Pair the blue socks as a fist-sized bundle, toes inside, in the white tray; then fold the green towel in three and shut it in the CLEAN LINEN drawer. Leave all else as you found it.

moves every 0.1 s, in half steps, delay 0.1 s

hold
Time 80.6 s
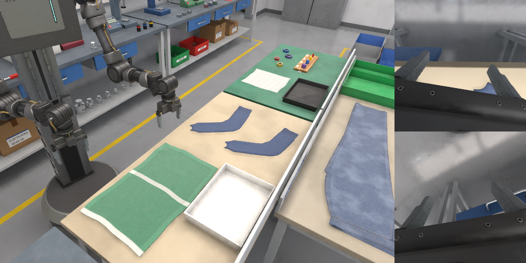C537 R376699464500600500572500569110e305655494 L473701532500600500572500569110e407651574

E494493
E481479
E471468
E473471
hold
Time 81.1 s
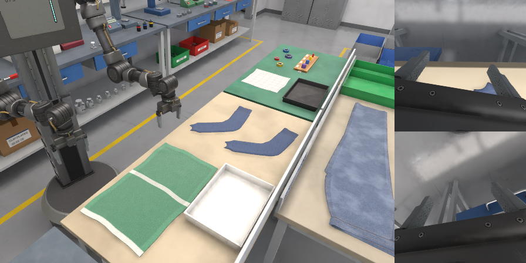C537 R376699464500600500572500569110e305655494 L473701532500600500572500569110e407651574

hold
hold
hold
hold
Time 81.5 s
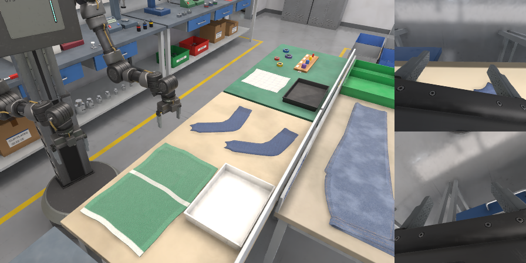C537 R376699464500600500573500569110e305655494 L473701532500600500572500569110e407651574

hold
L503464497490500490500
L506430494478500479500
L504410493474500475500
L503416494475500477500
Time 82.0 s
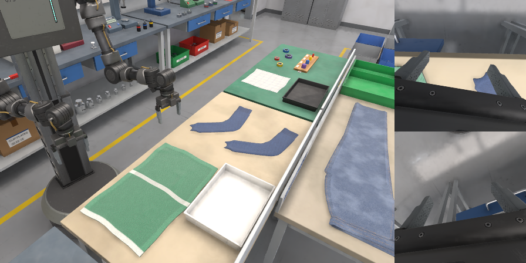C537 R376699464500600500573500569110e305655494 L474690531511599488573500569110e401653574

L503446497484500485500
L503480500
L503498500
hold
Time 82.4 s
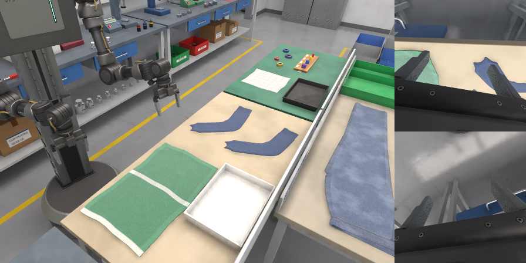C537 R376699464500600500573500569110e305655494 L474683531518597481573500569110e398654572

hold
L499498499
L503494494501502496500
L511484488501506490500
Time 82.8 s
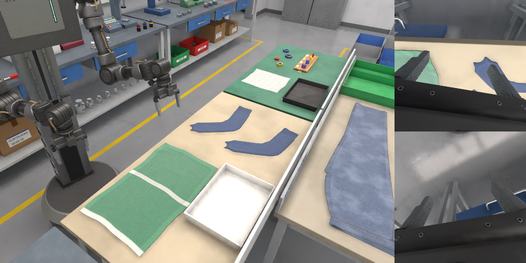C537 R376699464500600500573500569110e305655494 L474682530518597481573499568110e398654573

L519474480501512484500
L526462470502516480500
L531450458502520474500
L530440448502526469500
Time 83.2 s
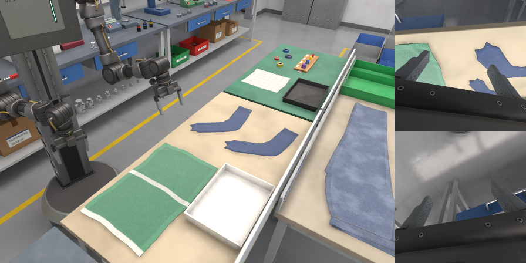C537 R376699464500600500573500569110e305655494 L479675525529594481579488560110e403653574

L528432438503530465500
L522426430505536460500
L512426423505540457500
L496426417506546456500
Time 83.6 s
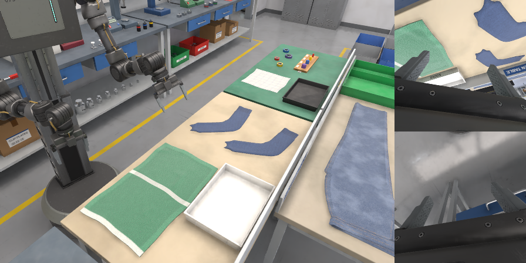C537 R376699464500600500573500569110e305655494 L484660511548584474584463539110e413650578

L479432414507552455500
L461444416510558457500e558474517
L441462422512562459500e560468521
L426486435516564463500e562464528
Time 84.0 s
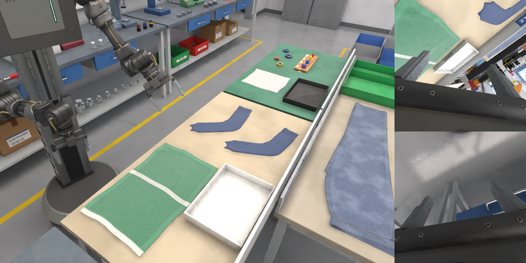C537 R376699464500600500573500569110e305655494 L477649494559569458577436503110e427644583

L415512456520568467500e560462535
L413526475526570470500e563456535
L425522489530572465500e569442532
L450496494533574457500e581422528
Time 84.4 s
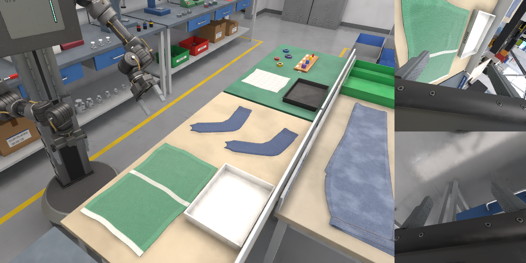C537 R376699464500600500573500569110e305655494 L460652488551564443550424459110e441634590

L477466495533578445500e590402525
L499448501531578438500e590386530
L510448515531574438500e580380538
L515454534532568440500e569376546
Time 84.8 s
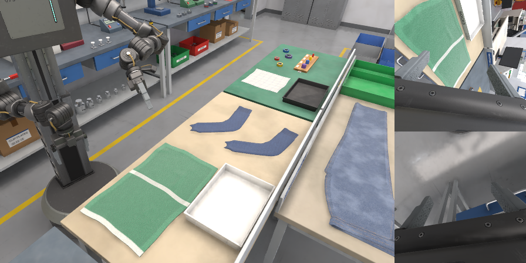C537 R376699464500600500573500569110e305655494 L458644488543559432487429431110e458612596

L517466549533562445500e554380554
L514484558534558452500e540388554
L500512555535552469500e526408539
L480548547537544493500e519428509
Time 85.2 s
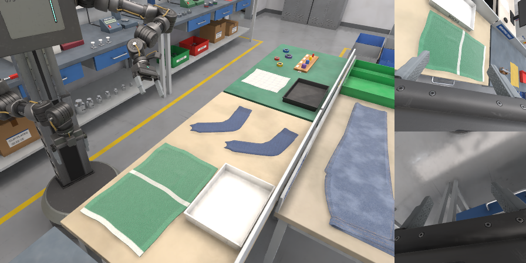C537 R376699464500600500573500569110e305655494 L460641499535562430439458433110e467590606

L466580545543536513500e516444480
L463596550549524524500e516454460
L471592563552514527500e513458452
L482576577553506525500e510456449
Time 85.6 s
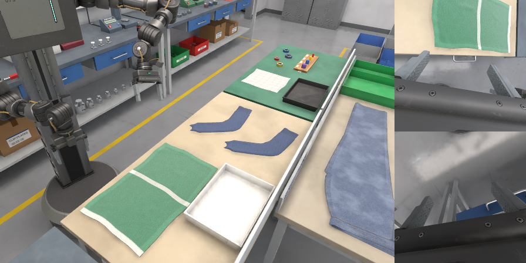C537 R376699464500600500573500569110e305655494 L454658510513585449431471434110e470580600

L495558586553500520500e509454450
L505538588550494514500e506460456
L512524580544492512500e503466465
L513514570538490509500e502470469
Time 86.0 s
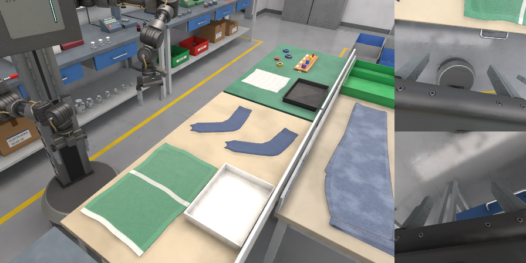C537 R376699464500600500572500569110e305655494 L454667527502598480435487425110e471572592

L516504559531490505500e501472473
L512500545524492504500e501478482
L509498531517494502500e500486483
L505498518
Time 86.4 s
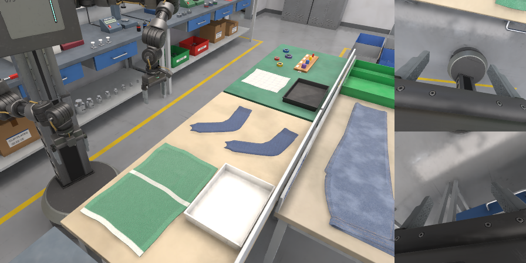C537 R376699464500600500573500569110e305655494 L457668537500600499440499420110e471568589

hold
hold
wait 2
R506496494497498497500
R519488485490494493500
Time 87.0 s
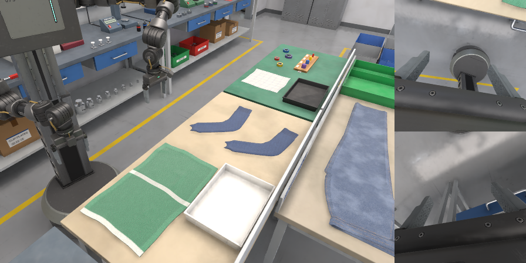C537 R376699464500600500572500569110e305655494 L457668538500600500440500420110e471567588

R539476474483488486500
R560464463475482479500
R577452457468474473500
R592438458462468467500
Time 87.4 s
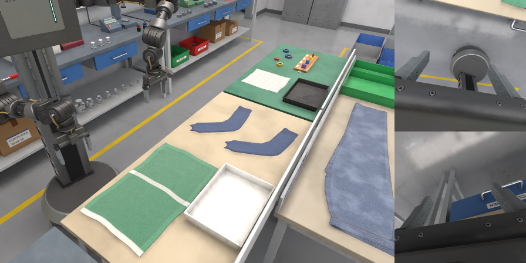C537 R385693458512598487566502575110e306654487 L457668538500600500440500420110e471567588

R604426466458460463500
R610416483456452459500
R609410504458444457500e499464405
R596416533462436459500e497456398
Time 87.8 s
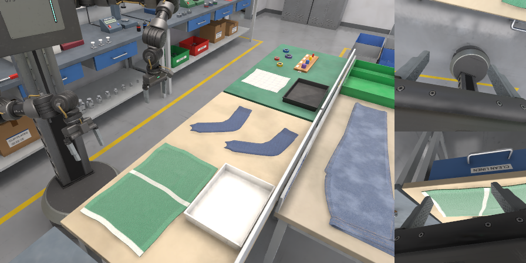C537 R407678452543584467542513590110e307648470 L457668538500600500440500420110e471567588

R577430559466426463500e493448394
R547454581472418471500e489442396
R516472590471410484500e493430394
R491486579459404500500e504414397
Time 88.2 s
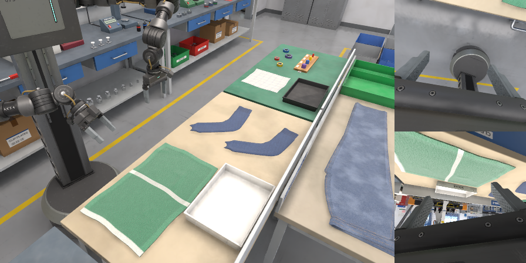C537 R420666463572565478504528596110e307640453 L457668538500600500440500420110e471567588

R472498556444400510500e514402401
R453510527438404516500e516394410
R429524502438408521500e512390418
R407532476441412527500e506384423
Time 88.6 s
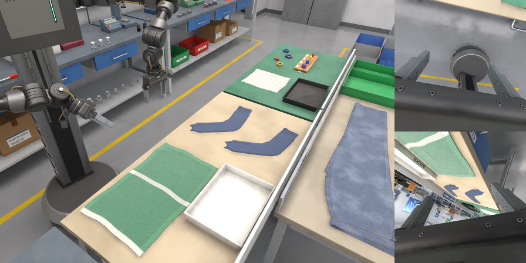C537 R414665475573568508441558556110e309616430 L457668538500600500440500420110e471567588

R390536453446420534500e501384432
R379530432451428537500e496386444
R373522418457436539500e489392454
R369516409464444541500e485396461
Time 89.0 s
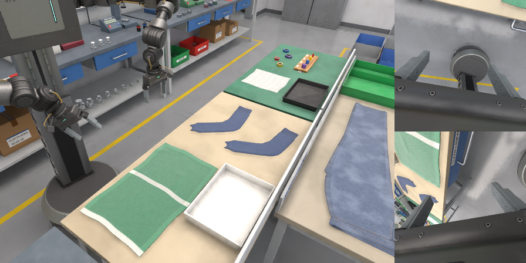C537 R391672464549586513414550494110e308594418 L457668538500600500440500420110e471567588

R369506409470452540500e481404468
R373496410476460540500e480414475
R383486417481468537500e483424483
R399482429485476533500e483432486
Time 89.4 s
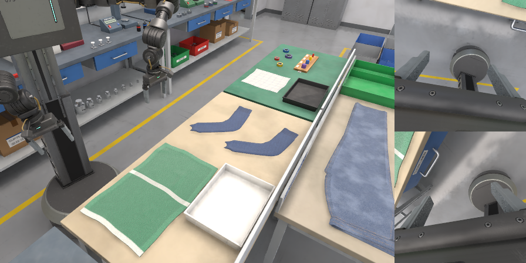C537 R366672446521598506412522458110e303576413 L457668538500600500440500420110e471567588

R412480441488480527500e484442491
R430482455492486523500e489458495
R448486467495490517500e490470496
R467492480497494511500
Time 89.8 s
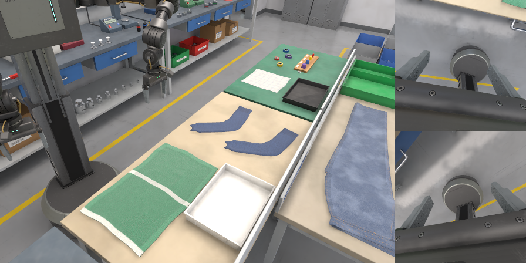C537 R349669435503600501416503447110e300567411 L457668538500600500440500420110e471567588

hold
L500500500
R500500500
hold
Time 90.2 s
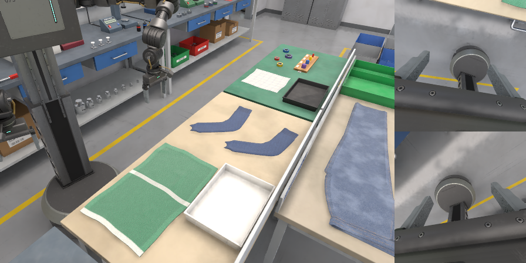C537 R346668433500600500417500445110e299566411 L457668538500600500440500420110e471567589

hold
B500500501
B500500507
B500500517
B500500528
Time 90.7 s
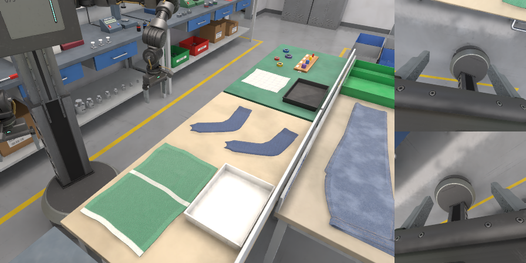C537 R348668433500600500417500444110e302566411 L457668539500600500441500419110e471567592

R504498504 L501500504 B500500537
L503500506500498500500 B500500546
B500500554
B500500561
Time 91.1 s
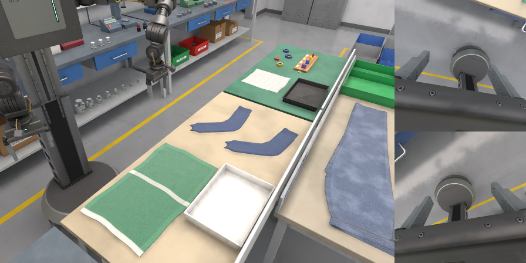C537 R362668438500600500424500435110e322566410 L459668556500600500451500413110e466567611

R500500500 L498500501 B500500568
B500500574
R501500502 L499500503 B500500579
B500500581
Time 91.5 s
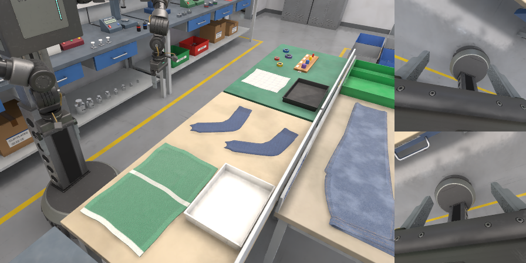C537 R387668449500600500439500421110e354566415 L457668585500600500470500405110e452567641

B500500583
B500500585
B500500584
B500500582
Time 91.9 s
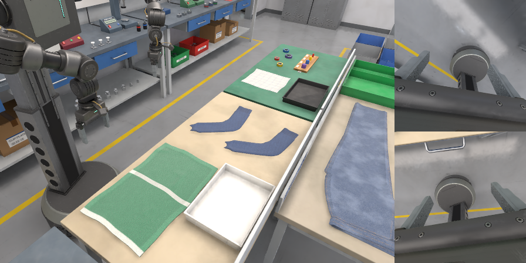C537 R412668470500600500460500408110e388566428 L448668618500600500494500400110e429567672

B500500579
B500500575
B500500570
B500500564
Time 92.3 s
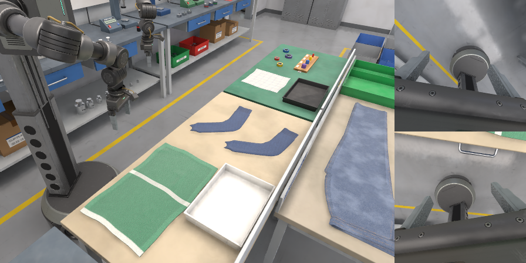C537 R430668494500600500482500402110e416566447 L432668646500600500517500401110e402567693

B500500557
B500500549
L500500498 B500500539
B500500530
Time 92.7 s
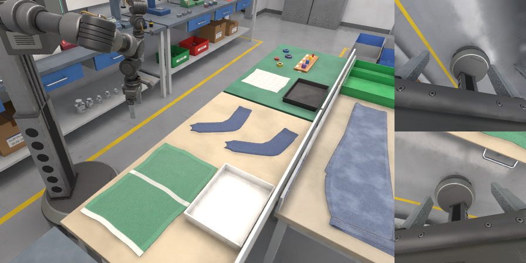C537 R440668512500600500497500400110e432566463 L417668663500600500532500405110e382567704

R499500496 B500500521
L503498496 B500500511
R499500496 B502500503
B507500500
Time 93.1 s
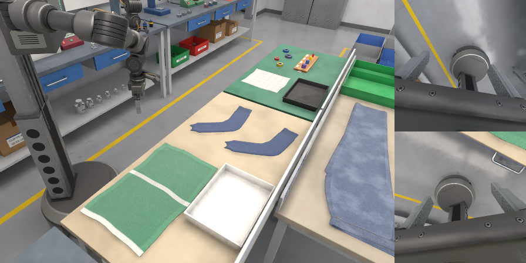C537 R442668519500600500503500400110e436566467 L412668668500600500537500407110e376567707

B514500499
B521500499
B528500499
B534500500
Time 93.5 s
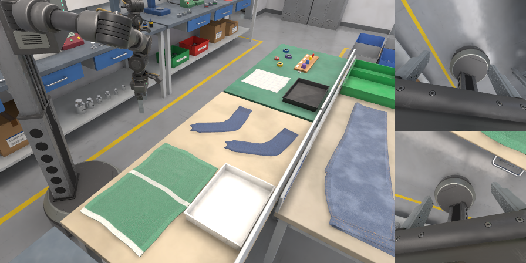C537 R448668519500600500503500400110e444566468 L418668669500600500537500407110e385567708

B541500500
B547500500
B552500500
B556500500
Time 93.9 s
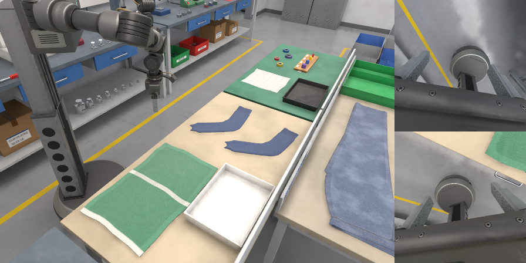C537 R465668523500600500502500400110e463566472 L435668672500600500537500407110e403567712

B560500500
B565500500
B569500500
B571500500
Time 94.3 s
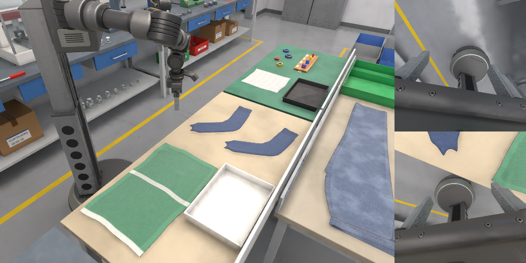C537 R491668528500600500503500400110e489566478 L461668678500600500537500407110e429567717

B572500500
B573500500
B573500500
L498498500500502500500 B574500500
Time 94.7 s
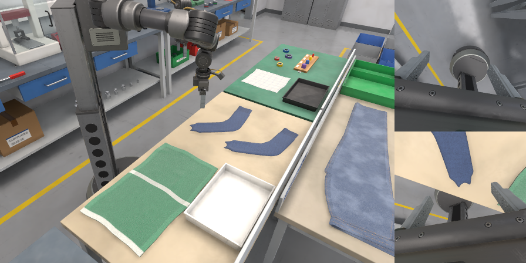C537 R521668534500600500503500400110e519566484 L491668684500600500537500407110e459567723

L500500500 B572500500
B571500500
B568500499
B565500499
